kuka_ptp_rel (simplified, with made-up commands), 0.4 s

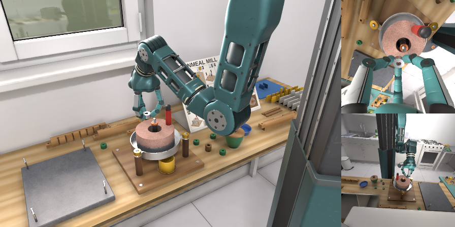R joints 31 0 122 -11 -84 -165, 364 -196 193, 1 0 -100, -66 75 0, 21, tips 0 -18 152, 17 10 152, -17 10 152. Torso joints 819. Base. Camera 140 552 633, 16 -85 -50, -98 -18 -2

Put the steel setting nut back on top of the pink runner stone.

PTP_REL {A1 3.93, A2 -1.84, A3 0.45, A4 2.52, A5 2.06, A6 -3.75}
GRIP(6.6)
